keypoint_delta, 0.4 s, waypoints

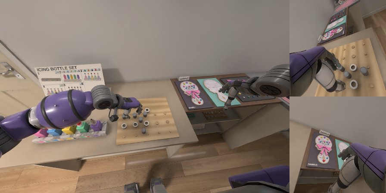R 394 367 312, 0 100 0, 34 0 94, 96, tips 15 -12 123, 21 106 124, 4 106 125, -13 107 122. L -61 459 276, 0 100 0, -82 -1 -57, 42, tips 15 -18 125, 24 -75 126, 7 -75 125, -10 -41 66. Base. Camera 1429, 0 75 66, 100 0 0

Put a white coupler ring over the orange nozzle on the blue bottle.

R500500500500500500500500500t500500500 L568562506500501504502499500t500500500i500499500m500499500r500500500
